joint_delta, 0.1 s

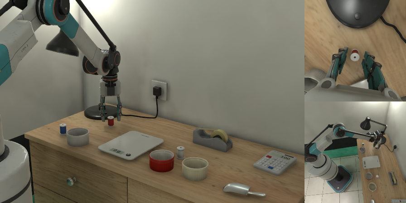R joints 31 66 130 0 90 -31, 699 -400 51, 0 0 -100, 0 -100 0, 54. Torso joints 173. Camera -1051 -314 707, 94 -14 -32, -15 -99 1

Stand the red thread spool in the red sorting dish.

R500499501500501500464
